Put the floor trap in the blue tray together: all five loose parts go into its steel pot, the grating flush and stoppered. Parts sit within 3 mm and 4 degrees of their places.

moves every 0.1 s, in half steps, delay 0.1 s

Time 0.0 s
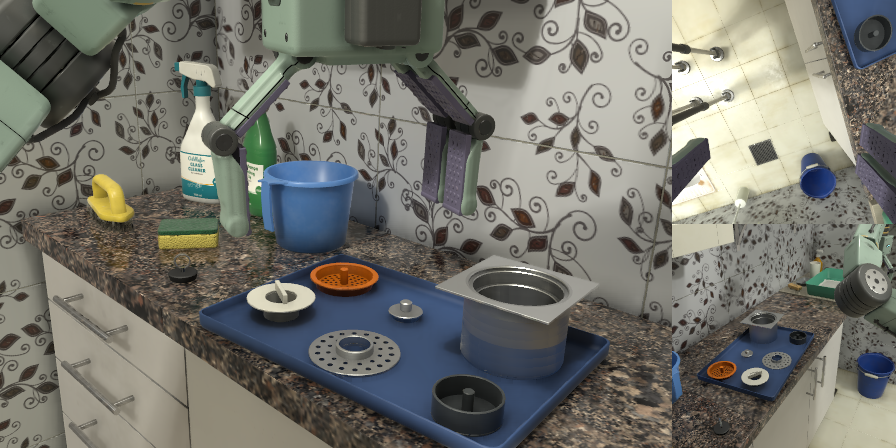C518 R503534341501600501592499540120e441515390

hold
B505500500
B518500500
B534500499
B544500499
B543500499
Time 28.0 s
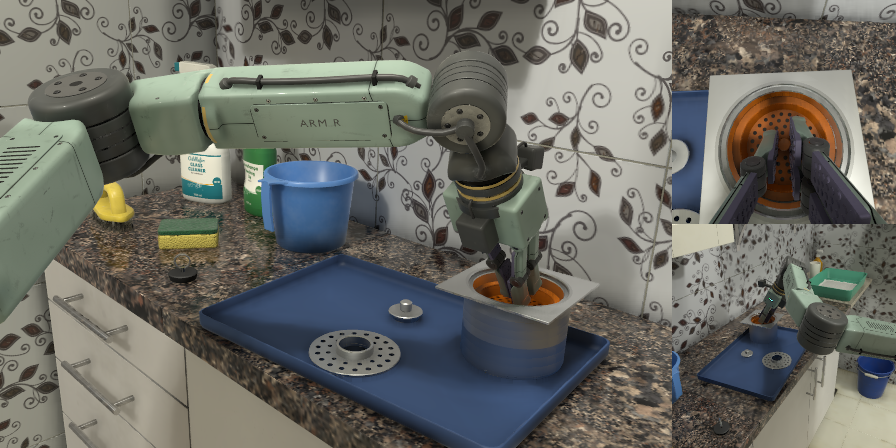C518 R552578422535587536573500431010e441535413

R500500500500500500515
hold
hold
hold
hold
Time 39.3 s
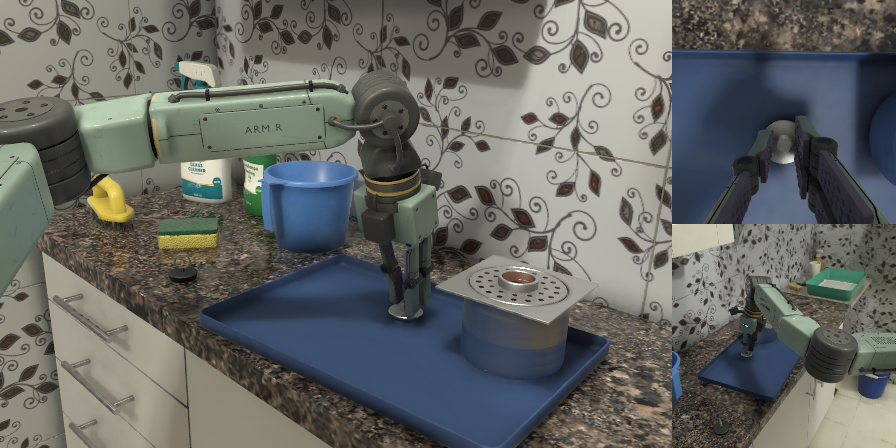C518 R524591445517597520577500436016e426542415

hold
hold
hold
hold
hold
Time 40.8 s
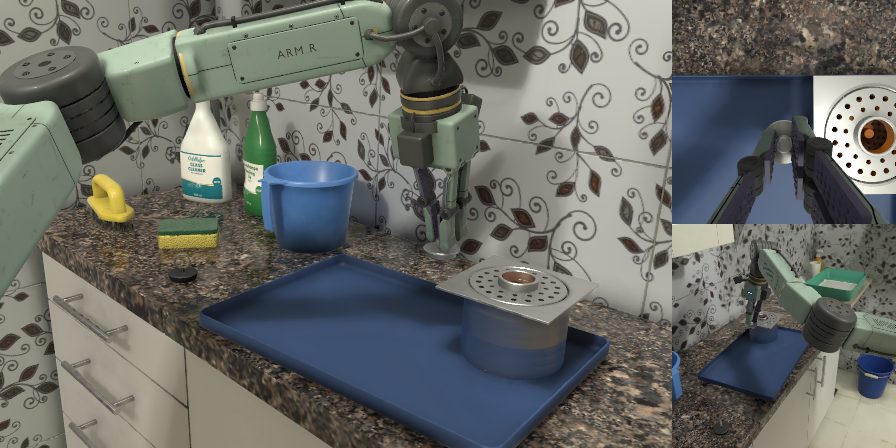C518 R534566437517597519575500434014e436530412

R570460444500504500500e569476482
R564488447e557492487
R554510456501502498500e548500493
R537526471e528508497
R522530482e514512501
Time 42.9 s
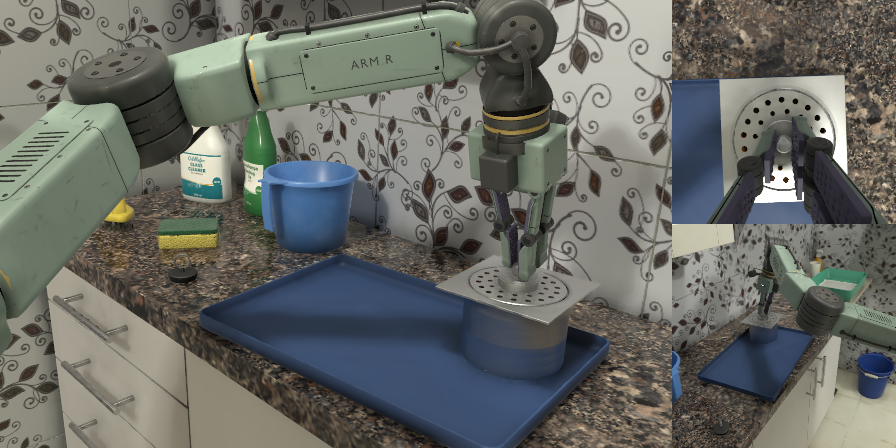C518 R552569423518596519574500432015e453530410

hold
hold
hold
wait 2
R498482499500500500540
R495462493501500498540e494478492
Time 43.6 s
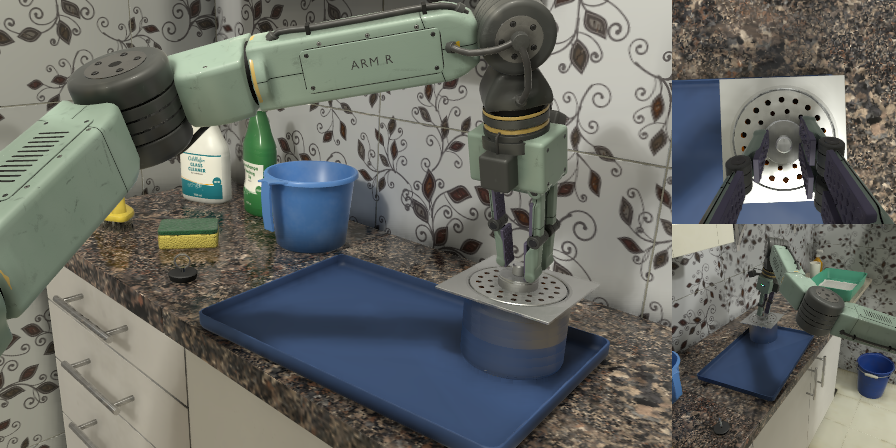C518 R552569423518596519574500432028e453530410

R481442479508502494540e476480498
R467432465513500487540e456486503
R456436453517500483540e437486505
R452452448520500482535e432484501
R459470453517500486500e447500505
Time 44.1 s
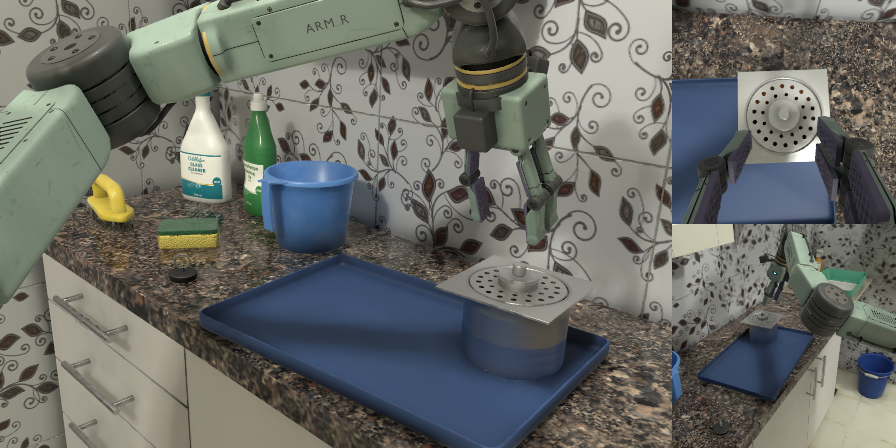C518 R545554415527592529573500432063e445525409

R471484469512500489500e471520510
R486494486e491520508
hold
hold
hold
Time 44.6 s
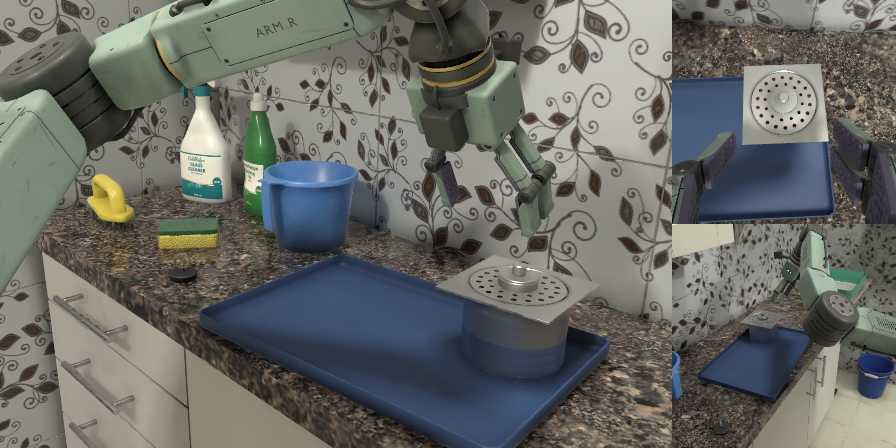C518 R539551409533587535573500432085e437527411

hold
hold
hold
hold
hold
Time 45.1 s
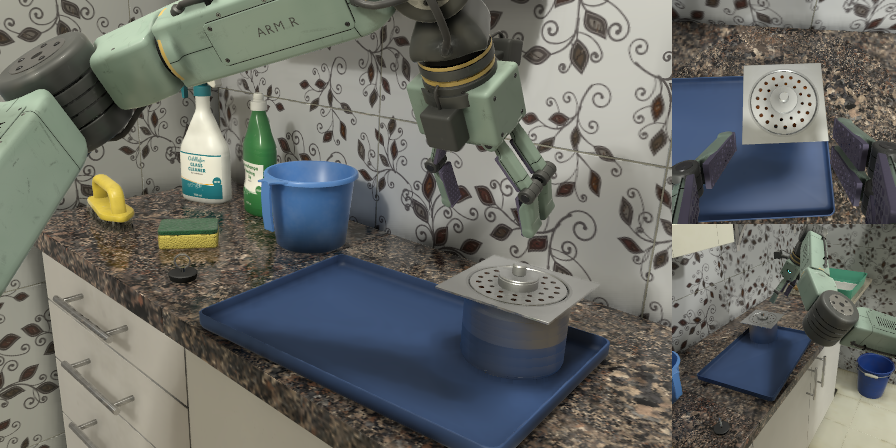C518 R540551409533588535573500432085e437527411

hold
hold
hold
hold
hold
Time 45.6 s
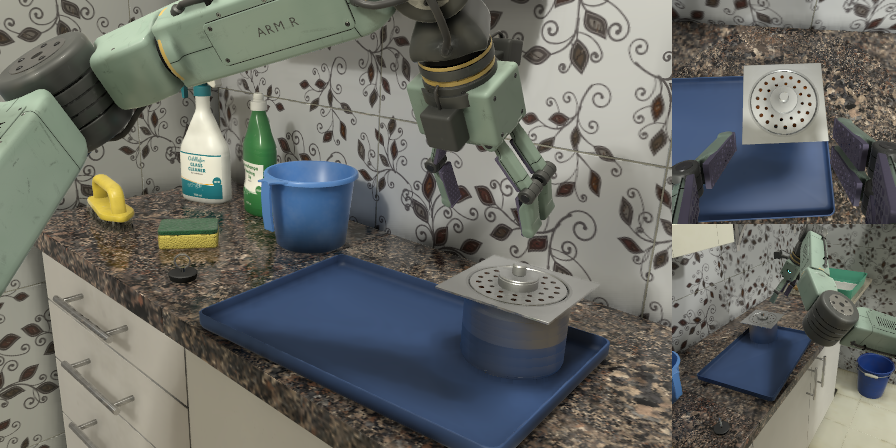C518 R540551409533588535573500432085e437527411

done
